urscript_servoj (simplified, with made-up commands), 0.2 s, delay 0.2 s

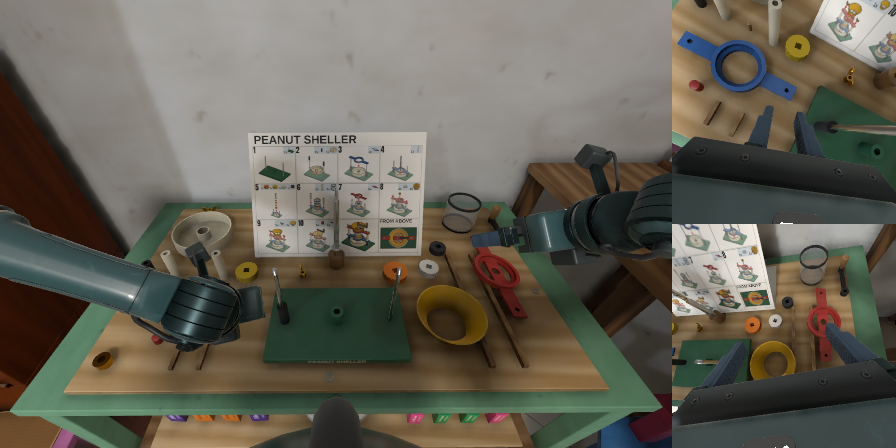R joints 89 81 -89 132 -121 59 49, 461 -286 234, 67 13 -73, 19 -98 0, 110. L joints 99 40 -126 132 -139 78 120, 410 179 100, 54 14 -83, 26 -97 0, 30. Torso joints 373. Base. Head 0 40. Camera 114 0 550, 77 0 -64, 0 -100 0
right: servoj([1.5535, 1.4171, -1.5537, 2.3053, -2.1074, 1.0256, 0.8543])
right: rq_move(0)
left: servoj([1.7208, 0.6934, -2.1969, 2.3025, -2.4235, 1.3572, 2.0964])
left: rq_move(185)
set_torso([0.373])
set_base([0.000, 0.000, 0.0000])
set_head([0.0008, 0.6984])

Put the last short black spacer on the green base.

right: servoj([1.5570, 1.4167, -1.5508, 2.3053, -2.1022, 1.0301, 0.8524])
left: servoj([1.7190, 1.0929, -2.1659, 2.2215, -2.4620, 1.0669, 1.5651])
set_torso([0.371])
set_head([0.0023, 0.6994])
